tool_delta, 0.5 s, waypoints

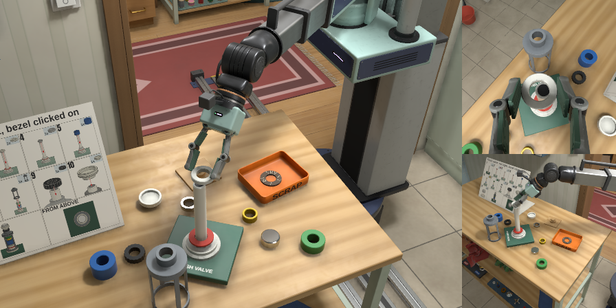R -48 768 827, -34 67 -65, -88 0 47, 45. Camera 1021, 1 66 75, 100 -1 0

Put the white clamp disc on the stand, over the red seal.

R420507581500500500491
